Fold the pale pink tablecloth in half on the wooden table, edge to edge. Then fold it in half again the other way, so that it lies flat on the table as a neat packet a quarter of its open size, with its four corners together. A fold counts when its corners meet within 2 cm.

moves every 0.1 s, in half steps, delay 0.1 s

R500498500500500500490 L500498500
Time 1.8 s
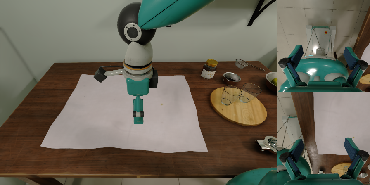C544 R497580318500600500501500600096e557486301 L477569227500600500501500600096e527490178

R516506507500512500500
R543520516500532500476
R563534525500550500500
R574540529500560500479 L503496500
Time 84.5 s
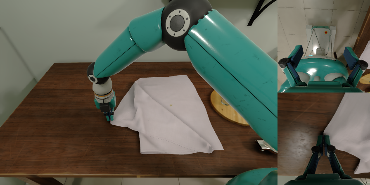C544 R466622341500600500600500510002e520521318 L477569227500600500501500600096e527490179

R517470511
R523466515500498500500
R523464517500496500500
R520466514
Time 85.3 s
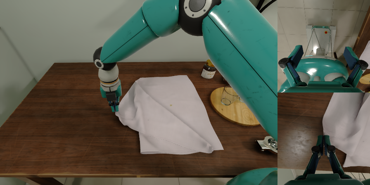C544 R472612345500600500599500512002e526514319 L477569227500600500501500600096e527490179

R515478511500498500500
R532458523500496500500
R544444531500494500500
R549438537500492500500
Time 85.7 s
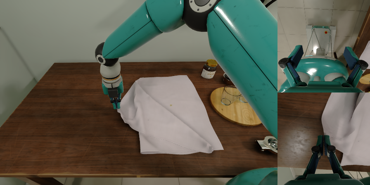C544 R475608348500600500599500514002e529511319 L477569227500600500501500600096e527490179

R553434541499492498500
R556434542499492498500
R559434545500492500500
R562436545502492499500
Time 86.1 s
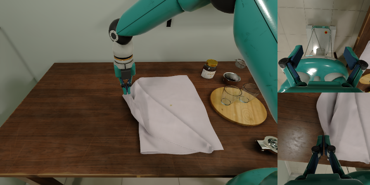C544 R486594356500600499598500520002e539504319 L477569227500600500501500600096e527490179

R562440545502492499500
R561442548500492500500
R564446548500490500500
R567452551500490500500
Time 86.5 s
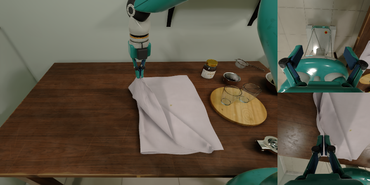C544 R500581366500600500597500525002e548499318 L477569227500600500501500600096e527490179

R571462553500490500500
R572468554500490497500
R573476556500490497500
R576484556500490500500
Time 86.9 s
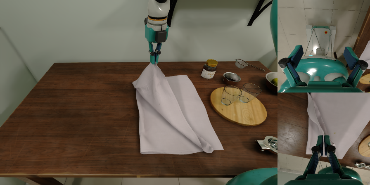C544 R515573378500600500594500533002e554498319 L477569227500600500501500600096e527490179

R578494558500490500500
R576500559502488499500
R573512556502488499500
R572524554502490499500
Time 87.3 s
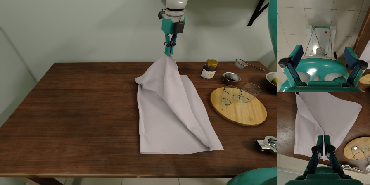C544 R532571390500600499591500541002e559502324 L478569227500600500501500600096e527490178

R571536553500490500500
R567546551500490500500
R559556545502492499500
R555564540502494499500
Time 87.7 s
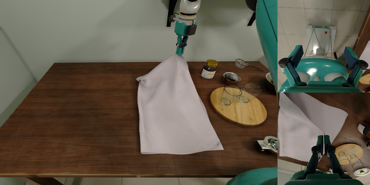C544 R548579402500600499588501548002e563510333 L478569227500600500501500600096e527490178

R548566535503494500500
R541564530501494502500
R532554525500496500500
R524542519
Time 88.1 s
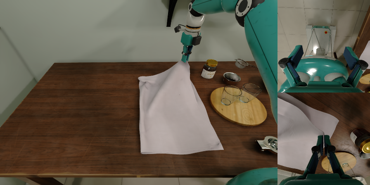C544 R558594409500600500586501552002e566520340 L478569227500600500501500600096e527490178

R513522510502498499500
R505504503
hold
hold
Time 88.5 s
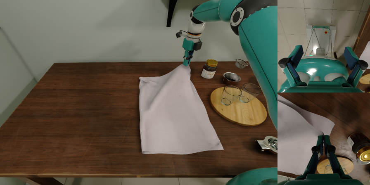C544 R562600412500600500585500553002e568525342 L478569227500600500501500600096e527490178

hold
hold
R499498498
hold
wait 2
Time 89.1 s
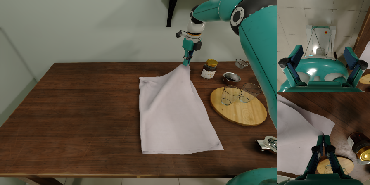C544 R561600412500600500585500553002e567525342 L477569227500600500501500600096e527490179

hold
R507516505
R512534511
R516550513
R517556514
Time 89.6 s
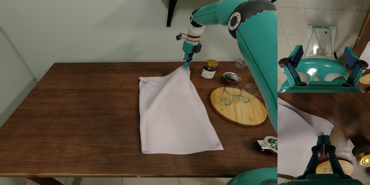C544 R563605413500600500585500553002e568528344 L477569227500600500501500600096e527490179

R516554513
R515548511
R511538509
R508528506
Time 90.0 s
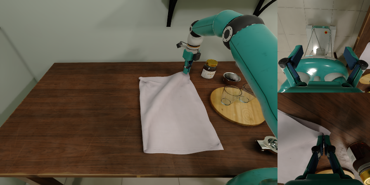C544 R566617416500600500585500553002e569537347 L477569227500600500501500600096e527490178

R504514502
hold
hold
hold
hold
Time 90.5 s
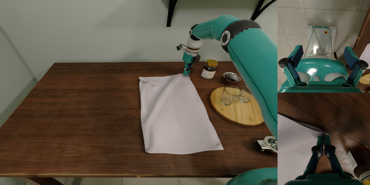C544 R567620416500600500585500553002e570540348 L477569227500600500501500600096e527490178

R497504497
R496508495500500500512
R500506497
R504500502500500500525
R507498505
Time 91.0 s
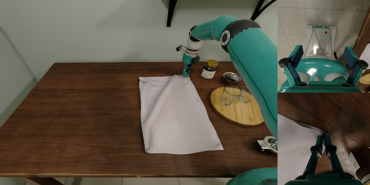C544 R567621416500600500585500553010e569540348 L477569227500600500501500600096e527490179

R507498505
R508496506
R509492508
R507486505
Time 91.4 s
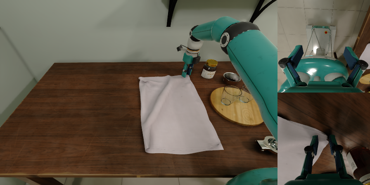C544 R568621417500600500585500553028e570542348 L477569227500600500501500600096e527490179

R503478503
R500462500
R496456495
R496468495
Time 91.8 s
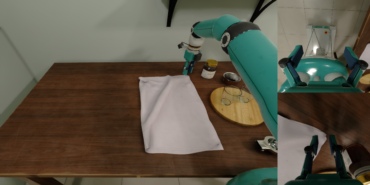C544 R569617418500600500585500553028e571541348 L477569227500600500501500600096e527490179

hold
hold
hold
R502482472495510504500
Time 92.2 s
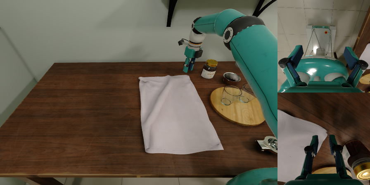C544 R568613417500600500585500553028e570538347 L477569227500600500501500600096e527490179

R503466442491520508500
R504456421489526509500
R503462411486530509500
R503472408484532509500
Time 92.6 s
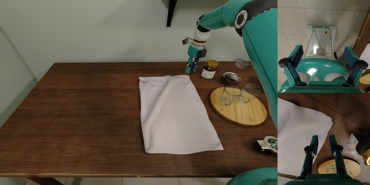C544 R569607406495600495591506542028e572524342 L478569227500600500501500600096e527490179

R505482407481532508500
R505490404481532508500
R505496404480532507500
R505498407480532507500
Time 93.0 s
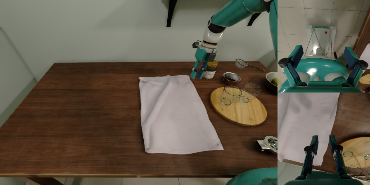C544 R569603386487598485597516517028e574509333 L478569227500600500501500600096e527490179

R503498408478530505500
R505496407479530502500
R504496405479530502500
R504498405477530504500
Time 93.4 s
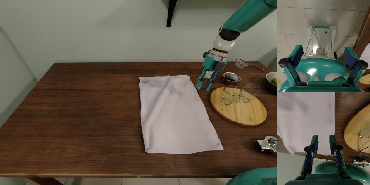C544 R570603365479594475598520491028e576501325 L478569227500600500501500600096e527490179

R505498407476528502503
R505498407477528501500
R505500407476528499500
R505504407476528499500
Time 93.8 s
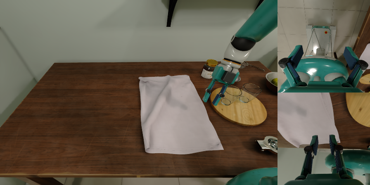C544 R571603344470589466592518466031e577496319 L478569227500600500501500600096e527490179

R505512407475528498500
R505524410475526498500
R504532412475524498500
R503534426477520498500
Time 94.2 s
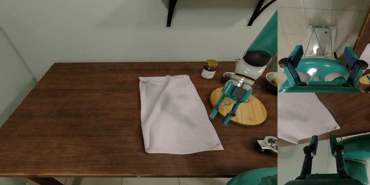C544 R571606323463582457583509445031e580495318 L477569227500600500501500600096e527490179

R503532442482514497500
R501520467490508498500
hold
hold
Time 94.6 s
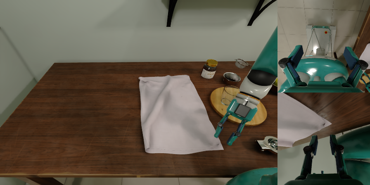C544 R572613311458577451576500435031e583499323 L478569227500600500501500600096e527490179

hold
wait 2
R503498500
hold
hold
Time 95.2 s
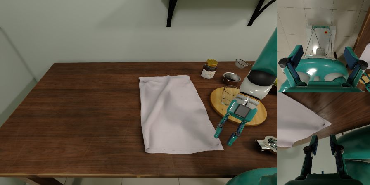C544 R572613311458577451576500435031e583499323 L477569227500600500501500600096e527490178

hold
R503518503498504501497
R505534506498506501500
R504536505
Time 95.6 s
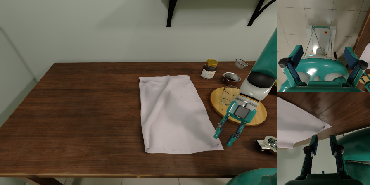C544 R572616311457576451575500433030e584501324 L477569227500600500501500600096e527490178

R503526500500502500500
R502512499
hold
R500500500
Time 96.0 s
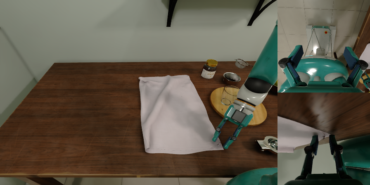C544 R573621311456576452574500433028e587506329 L477569227500600500501500600096e527490178

R500498500500500500493
hold
hold
hold
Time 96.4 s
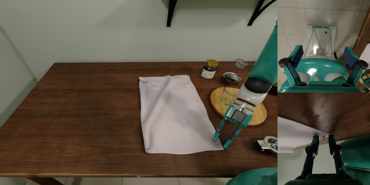C544 R573621312456576452574500433021e587507329 L478569227500600500501500600096e527490178

R500498500500500500493
hold
hold
hold
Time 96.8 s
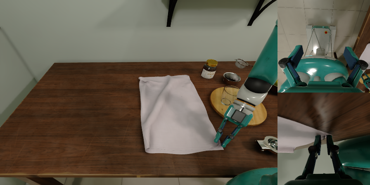C544 R573621312456576452574500433014e587506329 L478569227500600500501500600096e527490179

R502498499500500500495
hold
hold
hold
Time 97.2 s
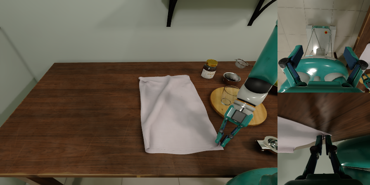C544 R573621311456576452574500433008e587506329 L478569227500600500501500600096e527490179

R500498500500500500495
hold
hold
hold
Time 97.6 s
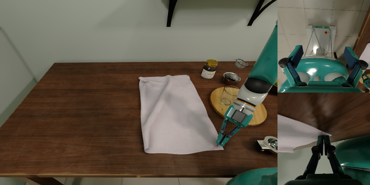C544 R573621311456576452574500433002e587506329 L478569227500600500501500600096e527490179

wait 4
R500494500
R498490501
R497484503
R495480507
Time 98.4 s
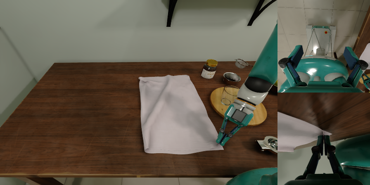C544 R572620312456576452574500432002e586506328 L478569227500600500501500600096e527490179

R494478508
R495484504
hold
hold
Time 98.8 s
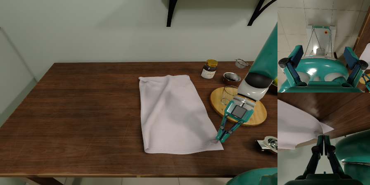C544 R571616313456576452574500433002e585503326 L477569227500600500501500600096e527490178

hold
hold
R488488513
R475478526
R464482535
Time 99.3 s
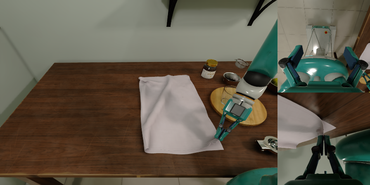C544 R570615315456576452574500433002e584502326 L478569227500600500501500600096e527490179

R460494542
R463514539
R467528533
R475528523
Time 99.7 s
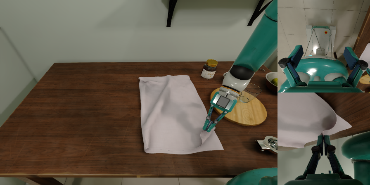C544 R561616323457576451574499433002e579503327 L477569227500600500501500600096e527490178

R484522516
R494512508
hold
hold
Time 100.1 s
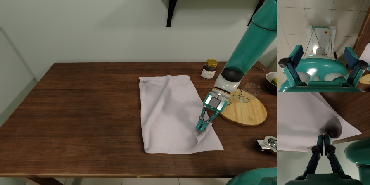C544 R558620326456576452574500433002e578508331 L478569227500600500501500600096e527490178

hold
hold
R509482492
R517464483
R526458472
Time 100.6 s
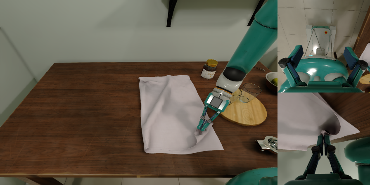C544 R560618325456576452574500433002e578507330 L477569227500600500501500600096e527490179

R534462463
R539480456500500500500
R541498452
R535512457
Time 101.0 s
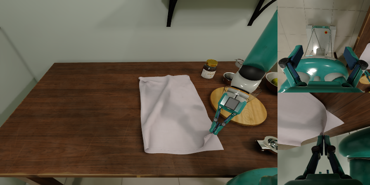C544 R567612316456576452573500432002e581500324 L477569227500600500501500600096e527490179

R527522464
R518522475
R513518484
R508510494
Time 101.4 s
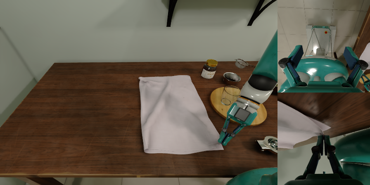C544 R572617310456576452574500432002e585502325 L478569227500600500501500600096e527490179

hold
hold
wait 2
R502502499500500500512
R503506497500500500526
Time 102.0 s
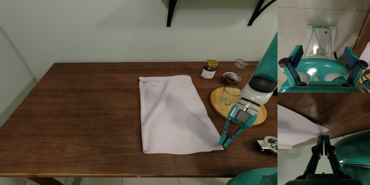C544 R573618309456576452574500432002e586503326 L478569227500600500501500600096e527490178

R506506495
R508504494
R509500492
R509498492
